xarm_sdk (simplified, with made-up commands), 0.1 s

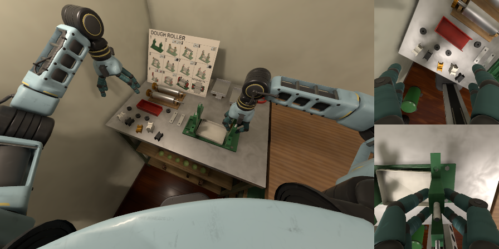R 386 -248 108, -1 -1 -100, -51 -86 1, 17, tips 19 -16 131, 19 17 131, -19 17 131, -19 -16 131. L 561 203 215, 0 0 -100, 0 -100 0, 112, tips 19 66 131, 19 -66 131, -19 -66 131, -19 66 131. Base. Head -8 56. Camera 125 -11 559, 55 -8 -83, -14 -99 0
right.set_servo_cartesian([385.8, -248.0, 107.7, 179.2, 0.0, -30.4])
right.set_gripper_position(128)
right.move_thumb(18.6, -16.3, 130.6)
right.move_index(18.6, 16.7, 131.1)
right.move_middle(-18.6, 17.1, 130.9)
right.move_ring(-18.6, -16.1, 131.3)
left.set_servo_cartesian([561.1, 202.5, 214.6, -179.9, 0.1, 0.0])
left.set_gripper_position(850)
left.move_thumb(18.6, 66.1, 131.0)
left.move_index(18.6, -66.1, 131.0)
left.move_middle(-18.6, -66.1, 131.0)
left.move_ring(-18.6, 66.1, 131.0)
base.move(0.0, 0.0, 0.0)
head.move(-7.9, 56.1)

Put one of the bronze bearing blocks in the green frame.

right.set_servo_cartesian([385.1, -247.2, 88.1, 179.3, -0.2, -30.4])
right.set_gripper_position(14)
right.move_thumb(18.6, -2.3, 124.6)
right.move_index(18.6, -7.7, 119.5)
right.move_middle(-18.6, -6.9, 119.0)
right.move_ring(-18.6, 8.1, 119.8)
left.set_servo_cartesian([560.8, 202.6, 214.7, -179.9, 0.1, 0.0])
left.move_ring(-18.6, 66.2, 131.0)
